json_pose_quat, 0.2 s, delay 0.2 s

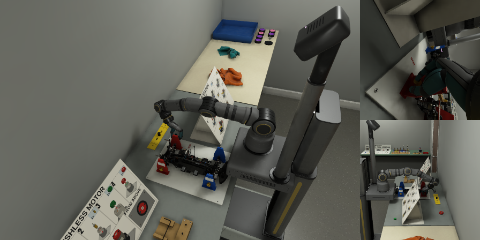R 501 53 48, -4 42 -91, -100 1 4, 11, tips 13 17 105, 15 45 101, 6 37 62. Base. Camera 68 870 1066, 32 -66 -68, -92 -39 -6
{"arm": {"position": [0.501, 0.053, 0.048], "rotation": [0.138, -0.685, 0.696, 0.166], "gripper": 0.011, "thumb": [0.013, 0.017, 0.105], "index": [0.015, 0.045, 0.101], "middle": [0.006, 0.037, 0.062]}, "base": [0.000, 0.000, 0.000]}

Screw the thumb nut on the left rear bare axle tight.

{"arm": {"position": [0.497, 0.060, 0.048], "rotation": [0.139, -0.684, 0.695, 0.171], "gripper": 0.036, "thumb": [0.013, 0.018, 0.104], "index": [0.007, 0.094, 0.100]}}
